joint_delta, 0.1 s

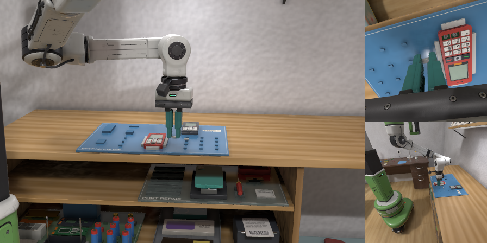R joints -59 64 102 115 -62 -91 -70, 680 -29 42, 0 0 -100, -22 97 0, 12. Torso joints 447. Base. Camera -453 -466 366, 91 33 -23, 34 -94 1

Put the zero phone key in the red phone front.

R422518532540498514509498 T499 B500500500
